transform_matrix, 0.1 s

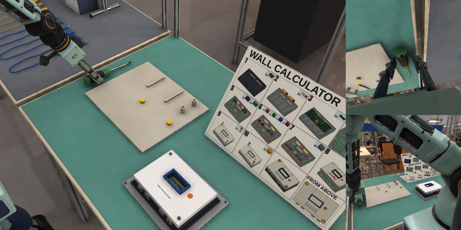R 514 304 31, 43 0 -90, 0 100 0, 51. Base. Camera 140 -582 790, 44 52 -73, 76 -65 0
matrix: -0.904 0.004 0.427 0.514 0.003 1.000 -0.004 0.304 -0.427 -0.002 -0.904 0.031; gripper: 0.051
base: 0.000 0.000 0.000

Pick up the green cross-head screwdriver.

matrix: -0.904 0.003 0.427 0.514 0.003 1.000 -0.002 0.303 -0.427 -0.001 -0.904 0.027
